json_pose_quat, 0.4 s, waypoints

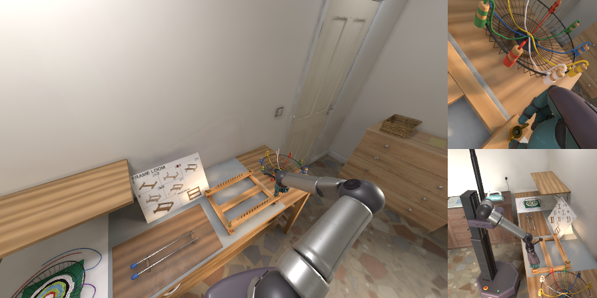R 544 -307 84, -12 14 -98, 64 -75 -18, 13, tips 15 27 125, 15 67 125, 6 44 74, -10 40 66, -22 39 59. Base. Camera 28 135 890, 78 -15 -60, -19 -98 0
{"arm": {"position": [0.544, -0.307, 0.084], "rotation": [0.086, -0.934, -0.346, 0.031], "gripper": 0.013, "thumb": [0.015, 0.027, 0.125], "index": [0.015, 0.067, 0.125], "middle": [0.006, 0.044, 0.074], "ring": [-0.010, 0.040, 0.066], "little": [-0.022, 0.039, 0.059]}, "base": [0.000, 0.000, 0.000]}

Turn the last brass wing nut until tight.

{"arm": {"position": [0.542, -0.307, 0.083], "rotation": [0.086, -0.976, 0.198, -0.016], "index": [0.015, 0.066, 0.126], "middle": [0.006, 0.044, 0.073], "ring": [-0.010, 0.040, 0.065], "little": [-0.021, 0.040, 0.058]}}
